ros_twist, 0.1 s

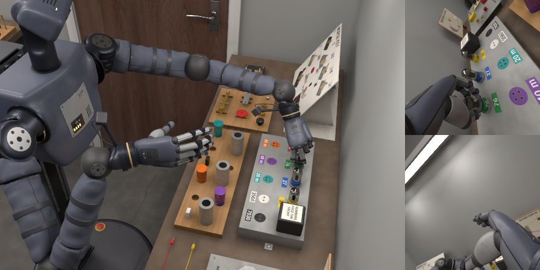R 494 -91 387, 33 93 -14, 92 -28 29, 96, tips 15 -12 123, 21 106 124, 4 106 125, -13 107 122, -28 104 102. L 739 263 45, 31 12 -94, -40 92 -1, 17, tips 14 -28 124, 30 -56 123, 6 -64 126, -10 -43 56, -22 -41 51. Base. Camera 789 -816 1072, -25 70 -67, 94 34 0

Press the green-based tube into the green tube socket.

right_twist: {linear: {x: -0.009, y: -0.002, z: 0.003}, angular: {x: 0.00, y: 0.00, z: 0.00}}
right_gripper: {position: 0.096}
right_thumb: {thumb_x: 0.000, thumb_y: 0.000, thumb_z: 0.000}
right_index: {index_x: 0.000, index_y: 0.000, index_z: 0.000}
right_middle: {middle_x: 0.000, middle_y: 0.000, middle_z: 0.000}
right_ring: {ring_x: 0.000, ring_y: 0.000, ring_z: 0.000}
right_little: {little_x: 0.000, little_y: 0.000, little_z: 0.000}
left_twist: {linear: {x: 0.001, y: -0.004, z: -0.003}, angular: {x: 0.00, y: 0.00, z: 0.00}}
left_gripper: {position: 0.003}
left_thumb: {thumb_x: 0.000, thumb_y: 0.000, thumb_z: 0.000}
left_index: {index_x: 0.000, index_y: 0.000, index_z: 0.000}
left_middle: {middle_x: 0.000, middle_y: 0.000, middle_z: 0.000}
left_ring: {ring_x: 0.000, ring_y: 0.000, ring_z: 0.000}
left_little: {little_x: 0.000, little_y: 0.000, little_z: 0.000}
cmd_vel: {linear: {x: 0.000, y: 0.000}, angular: {z: 0.00}}
